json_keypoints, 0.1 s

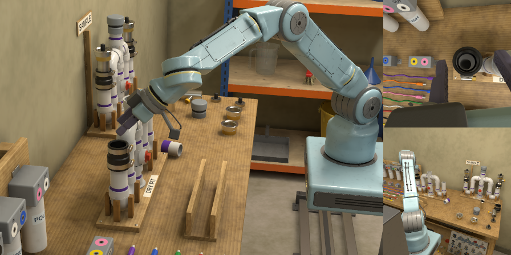R 645 450 269, 69 15 -71, 20 -98 -2, 56. Base. Camera 320 1758 903, 11 -90 -42, -99 -14 3
{"arm": {"points": [562.0, 431.6, 353.5, 637.6, 487.1, 269.7, 652.5, 412.7, 268.2]}, "base": [0.0, 0.0, 0.000]}

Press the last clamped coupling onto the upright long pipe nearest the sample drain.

{"arm": {"points": [534.3, 419.0, 371.1, 610.0, 470.8, 285.0, 619.6, 395.6, 281.5]}, "base": [0.0, 0.1, 0.000]}
